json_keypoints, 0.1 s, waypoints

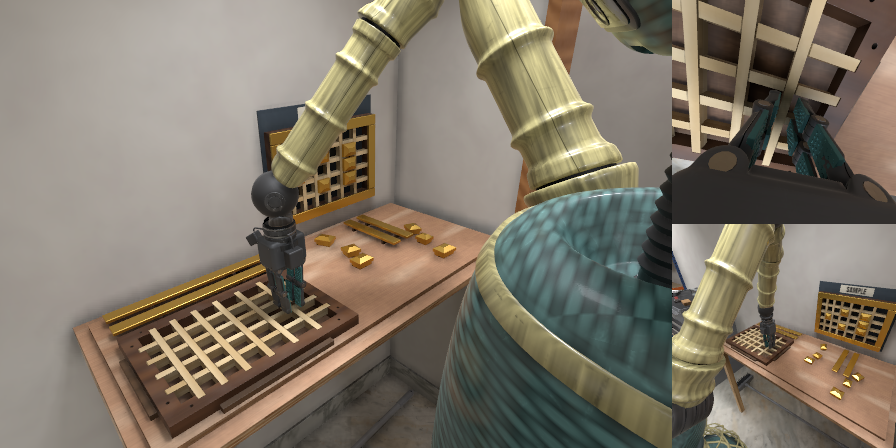R 600 -166 54, -1 -3 -100, -22 -98 3, 21. Camera 96 336 533, 55 -73 -41, -81 -59 -3
{"arm": {"points": [601.8, -162.5, 174.4, 604.9, -145.5, 53.8, 596.0, -185.6, 55.0]}}

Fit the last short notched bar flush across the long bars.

{"arm": {"points": [603.0, -163.8, 180.3, 606.1, -147.0, 59.8, 597.0, -187.5, 61.0]}}
